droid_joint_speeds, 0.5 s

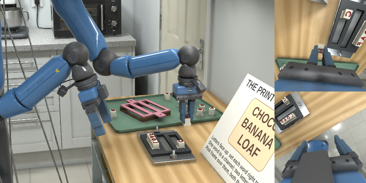R joints -10 -8 138 0 -110 0, 404 -158 149, 34 6 -94, 17 -99 0, 94. L joints -6 28 79 0 -107 127, 594 161 76, 0 1 -100, -86 -51 -1, 19. Torso joints 742. Base. Camera 866 -1338 661, -28 91 -31, 96 29 0

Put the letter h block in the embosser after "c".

[0.00, 0.00, 0.00, 0.00, 0.00, 0.00, 0.00, -0.36, 0.08, -0.16, 0.01, 0.08, 0.32, 1.00, 0.000, 0.000, 0.000, 0.000]
